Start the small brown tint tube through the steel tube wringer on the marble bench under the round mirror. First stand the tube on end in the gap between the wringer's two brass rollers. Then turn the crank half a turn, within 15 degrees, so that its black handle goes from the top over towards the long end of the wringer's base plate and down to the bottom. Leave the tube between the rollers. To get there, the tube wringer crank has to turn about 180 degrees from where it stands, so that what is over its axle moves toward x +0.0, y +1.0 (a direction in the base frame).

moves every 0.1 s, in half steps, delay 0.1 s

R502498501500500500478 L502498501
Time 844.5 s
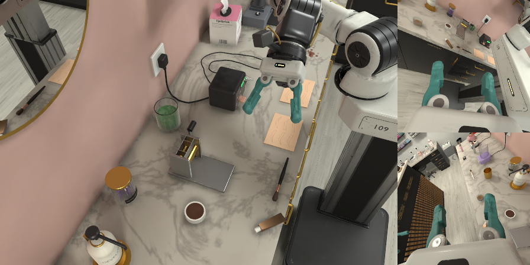C551 R528621349468548418412519545072e556630461 L628659308425541553544472585072e675576328

R497510497502502494500e491508495
R488526492505504485500e477520485
R479546486507506475500e469520476 L502500501
R475560480509506469500
R473574477512508466500
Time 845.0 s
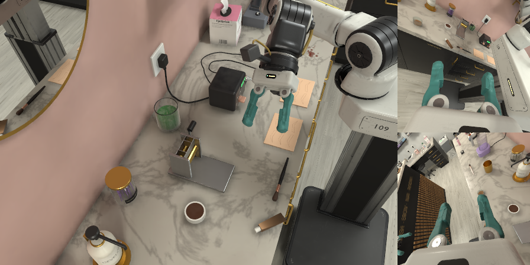C551 R525627346473554421417528548050e552633458 L628659308425541553544472585072e675575328

R477582479517510465500
R485590479520510466500
R491594481522510469500
R496598484524510469500
R502602486526510470500
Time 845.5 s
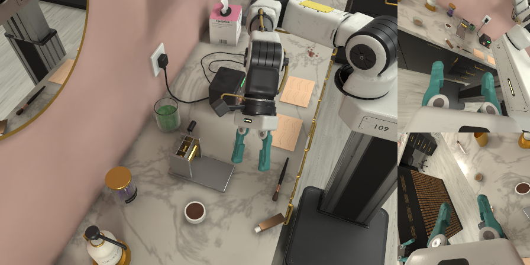C551 R520650340486572432431542559050e544632451 L628659308425541553544472585072e675575328

R509604490527510473500
R514606494528510475500
R519606499532508478500
R524606505533508479500
R528606510535508481500
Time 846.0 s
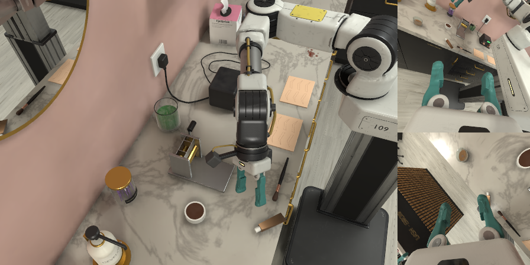C551 R522677338500588453446540574050e537632441 L628659307425541553544471585072e675575328

R531604515534508483500
R532602520535506487500
R532600524539506489500
R530592526538506492500e481520444
R528582525535504494500
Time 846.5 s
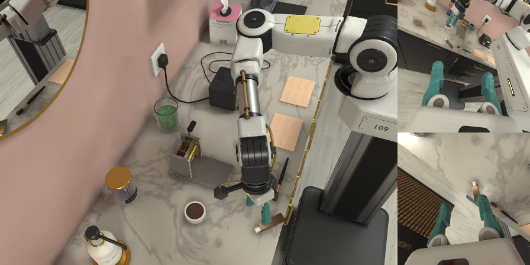C551 R529704342510598482455520587050e531634429 L628659308425541553544472585072e675575328

R523568521532502497500
R516554517529502500500
R509534511521502500500
R507514506
hold
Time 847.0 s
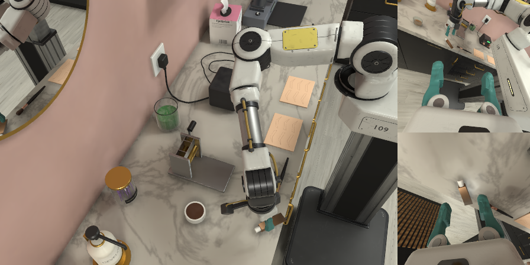C551 R533719346513599506457500590050e528638417 L628659307425541553544471585072e675576328

hold
hold
hold
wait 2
R504496501
hold
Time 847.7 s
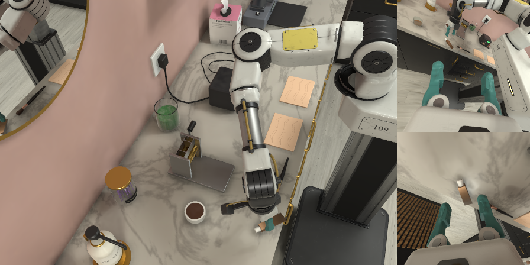C551 R533719346513599506457500590050e528638417 L628659307425541553544471585072e675576328

hold
hold
R504516501500498500500
R506532502500496500500
R506542500500496500500
R506542500499496502492
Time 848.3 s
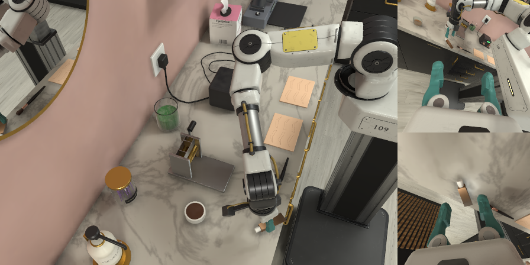C551 R534722347513599506456500590050e528640416 L628659308425541553544471585072e675576328

R506540500499496502500
R506534502
R504526501e504522493
R503522503
R501516502
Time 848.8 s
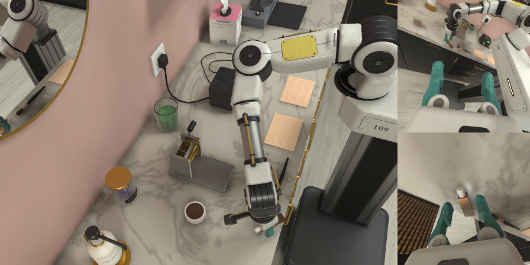C551 R535732346512599506454500589042e529645413 L628659307425541553544471585072e675575328

R502512501
R502506501
hold
hold
R502498501500500500460
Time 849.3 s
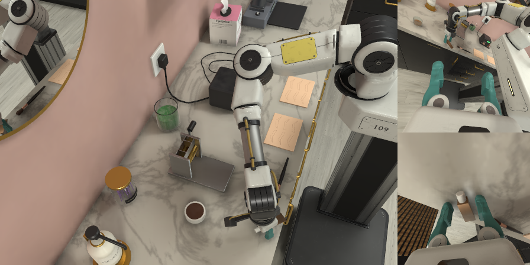C551 R535735346512599506454500589042e529647413 L628659307425541553544471585072e675575328

R502498501500500500460
R502498501500500500460
hold
R501498502500500500462
hold
hold
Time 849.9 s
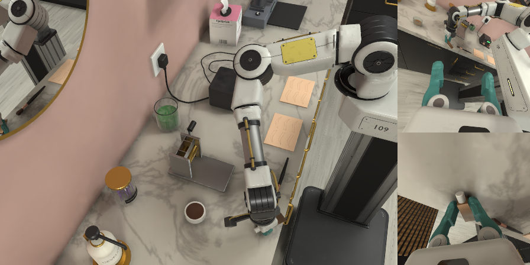C551 R535735346512599506454500589018e529647413 L628659307425541553544471585072e675575328

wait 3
R501480502
R498462506499502502500
R491446510500506513500
R485442516500510521500
R478440525500514529500
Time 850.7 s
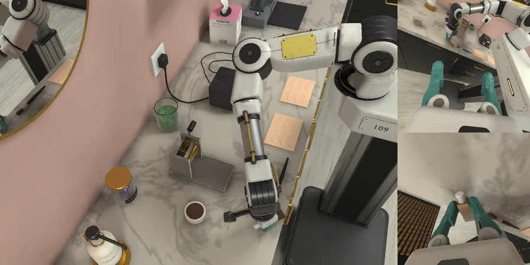C551 R534729347509599506456499590018e529642415 L628659307426541553544471585072e675575328

R473442529500516534500e500454527
R465442533500516535500e504456530
R460442538500516535500e505456533
R458444544500516535500
R454444549499516537500
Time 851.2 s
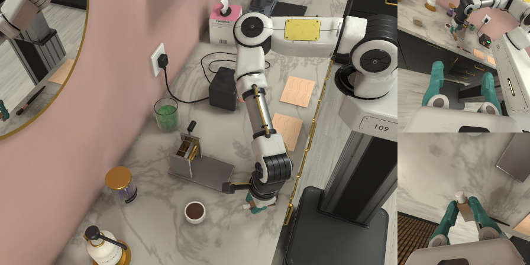C551 R525713356479598506471488595018e530628425 L628659308426541553544471585072e675576328

R452446550500516535500
R449448554500516535500
R447450553499516537500
R446450557499518537500e521470533
R448454557500518535500e521476533
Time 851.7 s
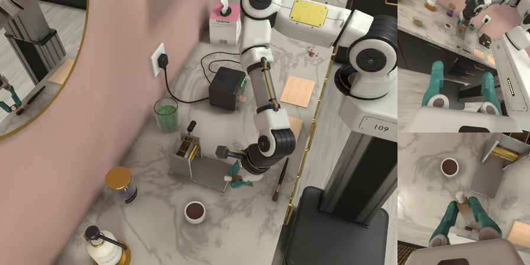C551 R513701367454588509488483598018e533619432 L628659308426541553544471585072e675575328

R448456557500516535500
R448458556499516537500
R448462556499516537500
R451466554499516537500
R453470553500516535500
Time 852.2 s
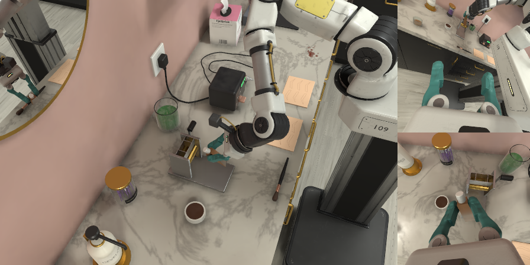C551 R499691381431570517508484598018e538613439 L628659308426541553544471585072e675576328

R456472550500518535500
R461476547500518535500
R464480544499516537500
R468486538499516537500
R471492533499516537500
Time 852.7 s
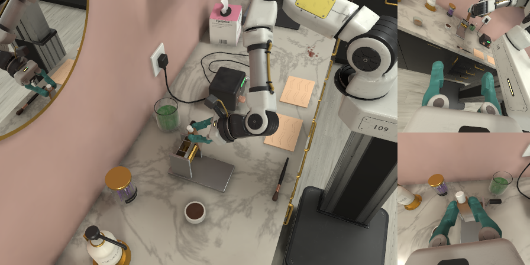C551 R488684393416546528526490596018e540613441 L628659308425541553544471585072e675576328

R477498529500516535500
R485506523500514529500
R492510514500510523500
R498508508
hold
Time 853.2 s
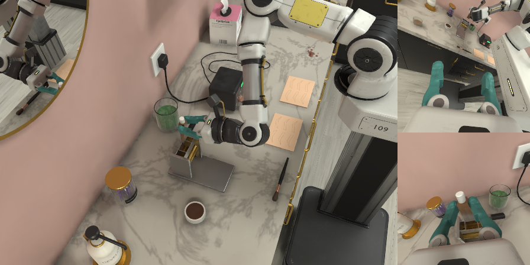C551 R482685400410523538539499592018e536621439 L628659308426541553544471585072e675576328

hold
hold
hold
R504506499
R505516497
R505526497
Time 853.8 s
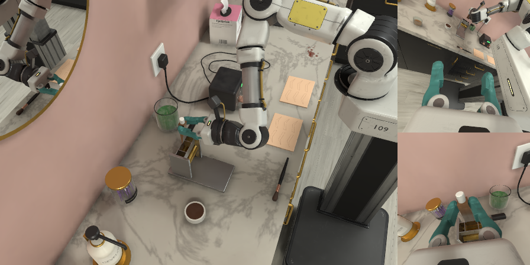C551 R481686400410521539540500592018e536622438 L628659308425541553544471585072e675576328

R504532499500498500500
R504536499
R501536502
R502536501
R504534501
